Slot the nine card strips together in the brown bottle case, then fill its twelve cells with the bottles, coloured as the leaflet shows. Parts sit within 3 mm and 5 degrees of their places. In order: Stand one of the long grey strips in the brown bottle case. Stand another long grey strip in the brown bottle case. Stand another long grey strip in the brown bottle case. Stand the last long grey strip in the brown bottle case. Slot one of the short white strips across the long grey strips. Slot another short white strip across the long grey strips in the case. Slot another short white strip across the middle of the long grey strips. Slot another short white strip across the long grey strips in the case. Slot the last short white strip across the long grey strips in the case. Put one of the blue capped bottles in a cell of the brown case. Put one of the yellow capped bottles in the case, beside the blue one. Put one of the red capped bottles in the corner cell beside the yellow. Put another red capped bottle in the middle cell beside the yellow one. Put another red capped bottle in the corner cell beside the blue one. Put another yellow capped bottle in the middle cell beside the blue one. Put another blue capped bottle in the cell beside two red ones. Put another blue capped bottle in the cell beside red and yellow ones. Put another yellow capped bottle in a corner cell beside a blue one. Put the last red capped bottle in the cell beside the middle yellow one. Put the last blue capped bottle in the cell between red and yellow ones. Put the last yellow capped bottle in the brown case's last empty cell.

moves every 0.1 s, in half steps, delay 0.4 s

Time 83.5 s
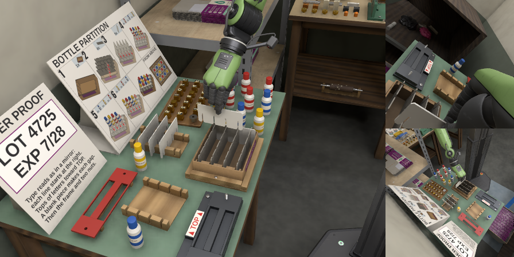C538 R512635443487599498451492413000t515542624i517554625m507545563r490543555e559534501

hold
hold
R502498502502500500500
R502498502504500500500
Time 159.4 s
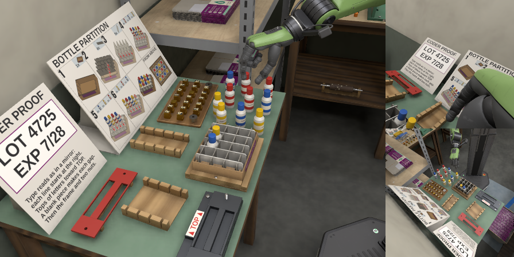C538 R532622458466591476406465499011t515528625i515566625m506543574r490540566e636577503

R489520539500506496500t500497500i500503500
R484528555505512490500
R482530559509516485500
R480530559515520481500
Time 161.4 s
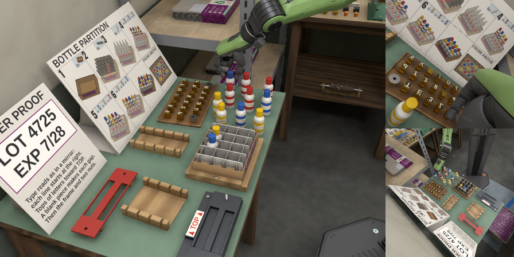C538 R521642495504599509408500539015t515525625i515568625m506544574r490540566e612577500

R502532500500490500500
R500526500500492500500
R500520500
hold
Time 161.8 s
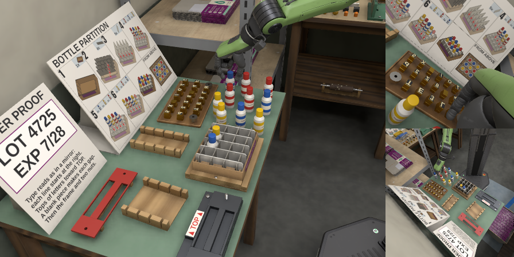C538 R521645496504599510407500536015t515525625i515568625m506544574r490540566e612578500

hold
hold
R500500500t500506500i500495500
hold
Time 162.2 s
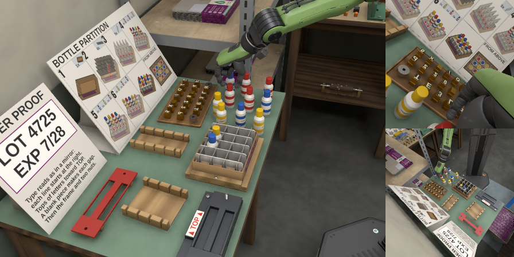C538 R521650496504599510405500531015t515525625i515568625m506544574r490540566e612579498

Rt500506500i500495500
Rt500505500i500495500
Rt500505500i500495500
Rt500501500i500499500
Rt501505498i501495498m500500499r500500499
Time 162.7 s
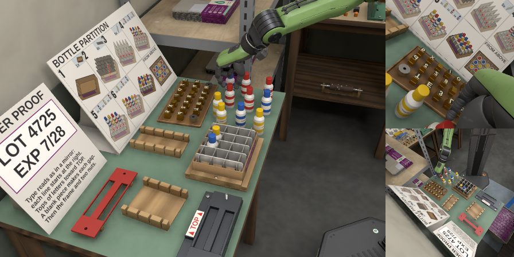C538 R521651496503599510405500531010t515529625i515565626m506544574r490540566e612579498

Rt501510497i501491497m500500497r500500497
Rt501512496i501489496
Rm500500497r500500497
Rt501512496i502489496m500500497r500500497
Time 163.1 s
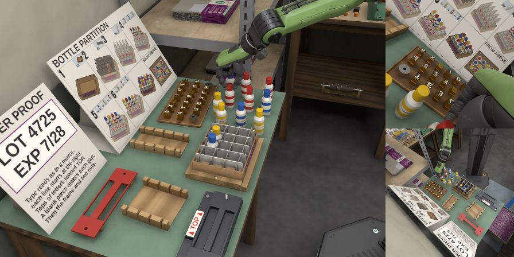C538 R521651495503599510405500531006t515532625i515563626m506544574r490540566e612579498

Ri502489497m500500497
Rm500500497r500500497
hold
Rt501511497m500500497r500501497
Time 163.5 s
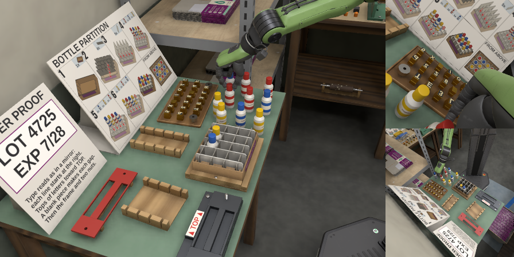C538 R521651496503599510405500531005t515533624i515562625m506544571r490540563e612579498

R500490500500502500500
R500472500500506500500
R500448498500512500500m500500497r500501498
R500432498500516500500
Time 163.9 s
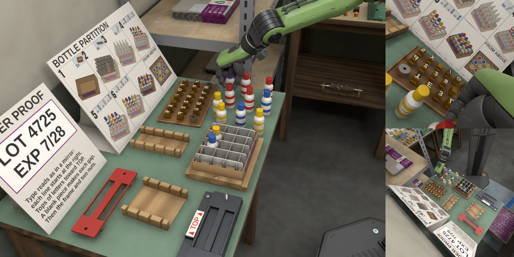C538 R521651496503599510405500531005t515533624i516562625m506544568r490541560e612579498

R499426488502514500500
R494428473
R489436453500496500500
R485450433500484500500
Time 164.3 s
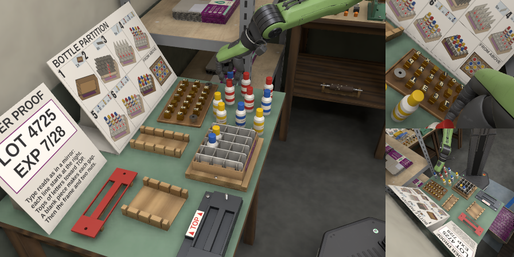C538 R521645495504599510406500535005t515533624i516562625m506544565r490542558e612578500

R482464418500474500500
R480476410500466500500
R481486406500464502500
R479490404500464502500
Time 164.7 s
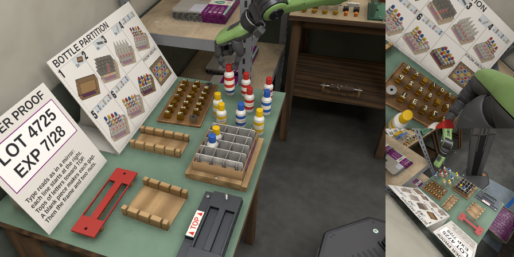C538 R520631491504599510408499540005t515533624i516562625m506544563r490542556e611577501

R479492404500464502500
R479498404500466500500
R482510414500470500500
R485524429498474500500
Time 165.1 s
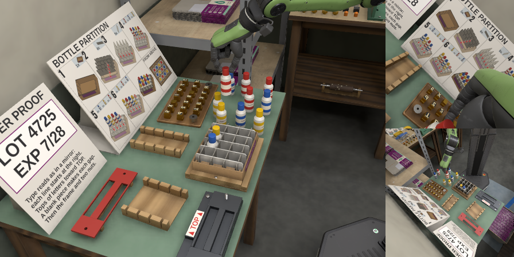C538 R516625473501599511402499519005t515533624i516562625m506544563r490542556e609581492

R492536449498482502500
R496538472498488502500
R499530488500494500500
R500516496
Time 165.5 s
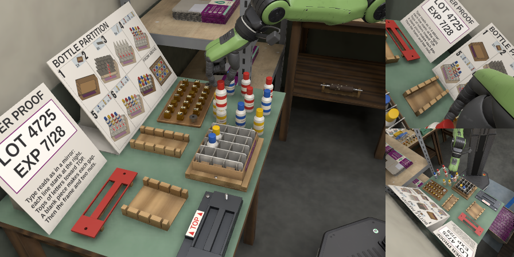C538 R512625455498599511400499495005t515533624i516562625m506544563r490542556e606585478

hold
hold
hold
R502504502500500502500
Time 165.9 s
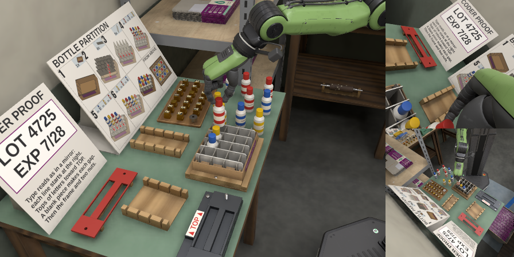C538 R511632448497599510401498486005t515533624i516562625m506544563r490542556e606586472

R504508504
R504514504500498502500
R502516500
R500524500
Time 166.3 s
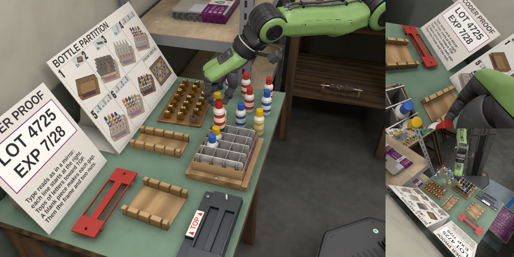C538 R511632448497599510401498485005t515533624i516562625m506544563r490542556e606586471

R500532498500498500500
R500544500500496500500
R500550500
R500546500500498500500
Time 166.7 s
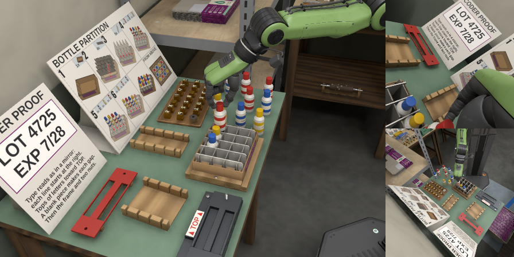C538 R511636448496599510401497484005t515533624i516562625m506544563r490542556e607586472

R500534500500498500500
R500518500
hold
hold
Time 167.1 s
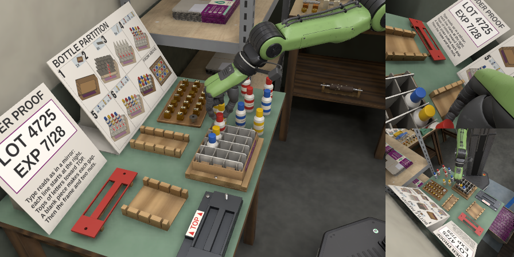C538 R511645448496599510402497483005t515533624i516562625m506544563r490542556e607586471

hold
R500500500t501506498i501494498
Rt499500500i500499500
Rt500498500i500502500
Rt500497500i500503500
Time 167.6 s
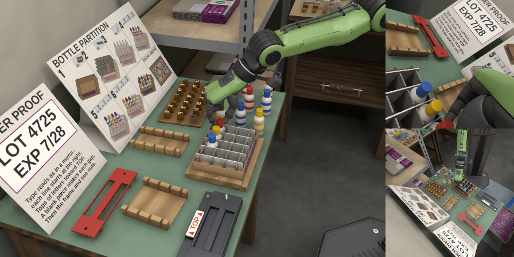C538 R511648448495599510402497482005t515533624i516562625m506544563r490542556e606586470

Ri500503500
Rt500498500
Rt500498500m500500502r500499502
Ri499500500r500499505
Rm500499507r500499505
Rm500500505r500499506
